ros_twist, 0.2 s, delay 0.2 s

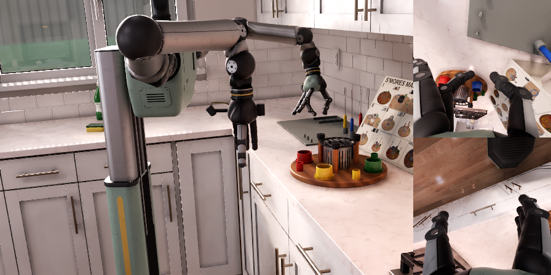R 338 -358 193, 0 0 -100, 0 100 0, 126, tips 0 -75 145, 23 74 147, 0 74 147, -23 74 147. L 578 361 141, 13 -33 -93, 90 44 -3, 28, tips 0 24 145, 23 -99 132, 0 -22 147, -23 -100 132. Base. Camera 455 -1612 573, -16 95 -26, 99 15 -7

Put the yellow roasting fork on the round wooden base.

right_twist: {linear: {x: -0.001, y: 0.002, z: 0.001}, angular: {x: 0.00, y: 0.00, z: 0.00}}
right_gripper: {position: 0.126}
right_thumb: {thumb_x: 0.000, thumb_y: 0.000, thumb_z: 0.000}
right_index: {index_x: 0.000, index_y: 0.000, index_z: 0.000}
right_middle: {middle_x: 0.000, middle_y: 0.000, middle_z: 0.000}
right_ring: {ring_x: 0.000, ring_y: 0.000, ring_z: 0.000}
left_twist: {linear: {x: 0.115, y: 0.252, z: -0.043}, angular: {x: -0.26, y: -0.20, z: 0.65}}
left_gripper: {position: 0.028}
left_thumb: {thumb_x: 0.000, thumb_y: 0.000, thumb_z: 0.000}
left_index: {index_x: 0.000, index_y: 0.000, index_z: 0.000}
left_middle: {middle_x: 0.000, middle_y: 0.000, middle_z: 0.000}
left_ring: {ring_x: 0.000, ring_y: 0.000, ring_z: 0.000}
cmd_vel: {linear: {x: 0.000, y: 0.000}, angular: {z: 0.00}}
